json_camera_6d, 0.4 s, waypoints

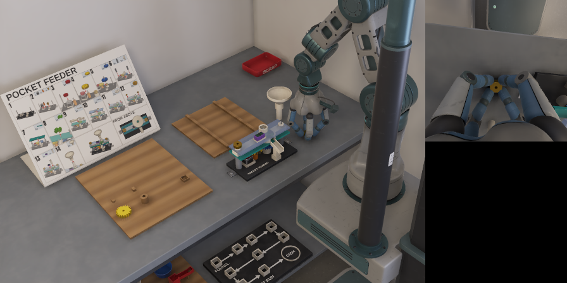R 301 -31 1820, 8 78 62, -100 4 7, 20, tips 0 -19 157, 19 0 158, 0 19 158, -20 0 157. Base. Camera 1148, -8 -78 -62
{"arm": {"position": [0.301, -0.031, 1.820], "rotation": [-0.030, 0.628, -0.778, -0.997, 0.040, 0.071], "gripper": 0.020, "thumb": [0.000, -0.019, 0.157], "index": [0.019, 0.000, 0.158], "middle": [0.000, 0.019, 0.158], "ring": [-0.020, 0.000, 0.157]}, "base": [0.000, 0.000, 0.000]}

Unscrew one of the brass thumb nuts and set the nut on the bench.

{"arm": {"position": [0.301, -0.031, 1.820], "rotation": [-0.028, 0.627, -0.779, -0.997, 0.043, 0.070], "gripper": 0.039, "thumb": [0.000, -0.029, 0.157], "index": [0.030, 0.000, 0.157], "middle": [0.000, 0.031, 0.157], "ring": [-0.030, 0.000, 0.157]}, "base": [0.000, 0.000, 0.000]}
